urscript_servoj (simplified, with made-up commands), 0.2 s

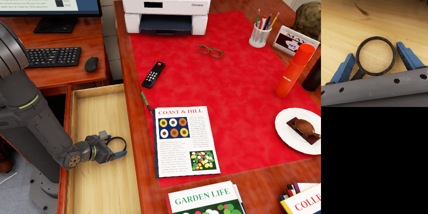R joints 50 65 107 90 48 10, 411 -206 16, 62 42 -67, 56 -83 0, 93. Camera 508 -690 838, 12 61 -78, 98 -20 -1
servoj([0.8688, 1.1392, 1.8712, 1.5645, 0.8354, 0.1772])
rq_move(40)

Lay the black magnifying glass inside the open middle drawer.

servoj([0.8690, 1.1395, 1.8708, 1.5634, 0.8345, 0.1791])
rq_move(24)
